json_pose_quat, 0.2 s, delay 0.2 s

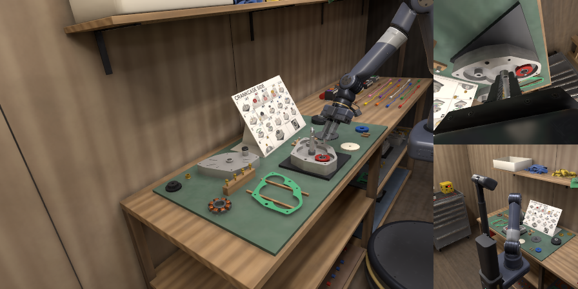R 412 343 110, 19 55 -81, -94 33 0, 16. Base. Camera 8 1362 581, 65 -65 -40, -74 -66 -13
{"arm": {"position": [0.412, 0.343, 0.110], "rotation": [0.248, -0.550, 0.778, 0.178], "gripper": 0.016}, "base": [0.000, 0.000, 0.000]}

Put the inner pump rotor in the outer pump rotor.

{"arm": {"position": [0.395, 0.404, 0.111], "rotation": [0.245, -0.563, 0.768, 0.183], "gripper": 0.009}}
